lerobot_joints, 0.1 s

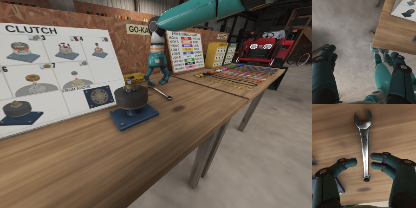R joints 75 74 -74 76 94 -77 126, 516 -430 37, -1 -1 -100, -30 -96 1, 28, tips 0 -23 130, 12 22 130, -12 22 131. L joints 131 79 -88 76 -64 115 -62, 445 355 427, 0 0 -100, 0 -100 0, 126, tips 0 75 145, 12 -74 147, -12 -74 147. Torso joints 475. Base. Head -46 30. Camera 171 -65 213, 60 -62 -50, -72 -70 0
{"right_j1.pos": 74.8, "right_j2.pos": 73.7, "right_j3.pos": -73.7, "right_j4.pos": 76.3, "right_j5.pos": 93.9, "right_j6.pos": -77.0, "right_j7.pos": 125.9, "right_grip.pos": 22, "right_thumb_x.pos": 0.0, "right_thumb_y.pos": -23.4, "right_thumb_z.pos": 129.6, "right_index_x.pos": 11.5, "right_index_y.pos": 21.6, "right_index_z.pos": 130.5, "right_middle_x.pos": -11.5, "right_middle_y.pos": 22.2, "right_middle_z.pos": 131.0, "left_j1.pos": 130.5, "left_j2.pos": 79.4, "left_j3.pos": -88.0, "left_j4.pos": 76.4, "left_j5.pos": -64.2, "left_j6.pos": 114.6, "left_j7.pos": -61.7, "left_grip.pos": 100, "left_thumb_x.pos": 0.0, "left_thumb_y.pos": 75.1, "left_thumb_z.pos": 145.4, "left_index_x.pos": 11.5, "left_index_y.pos": -74.1, "left_index_z.pos": 146.5, "left_middle_x.pos": -11.5, "left_middle_y.pos": -74.1, "left_middle_z.pos": 146.5, "t1.pos": 475.4, "forward.pos": 0.0, "left.pos": 0.0, "turn_left.pos": 0.0, "pan.pos": -45.9, "tilt.pos": 29.7}

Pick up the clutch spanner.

{"right_j1.pos": 73.4, "right_j2.pos": 72.5, "right_j3.pos": -73.8, "right_j4.pos": 73.2, "right_j5.pos": 93.3, "right_j6.pos": -75.3, "right_j7.pos": 124.2, "right_grip.pos": 23, "right_thumb_x.pos": 0.0, "right_thumb_y.pos": -23.5, "right_thumb_z.pos": 129.7, "right_index_x.pos": 11.5, "right_index_y.pos": 21.4, "right_index_z.pos": 130.7, "right_middle_x.pos": -11.5, "right_middle_y.pos": 21.9, "right_middle_z.pos": 131.0, "left_j1.pos": 130.5, "left_j2.pos": 79.4, "left_j3.pos": -88.0, "left_j4.pos": 76.4, "left_j5.pos": -64.2, "left_j6.pos": 114.6, "left_j7.pos": -61.8, "left_grip.pos": 100, "left_thumb_x.pos": 0.0, "left_thumb_y.pos": 75.1, "left_thumb_z.pos": 145.4, "left_index_x.pos": 11.5, "left_index_y.pos": -74.1, "left_index_z.pos": 146.5, "left_middle_x.pos": -11.5, "left_middle_y.pos": -74.1, "left_middle_z.pos": 146.5, "t1.pos": 475.4, "forward.pos": 0.0, "left.pos": 0.2, "turn_left.pos": 0.0, "pan.pos": -45.9, "tilt.pos": 29.7}
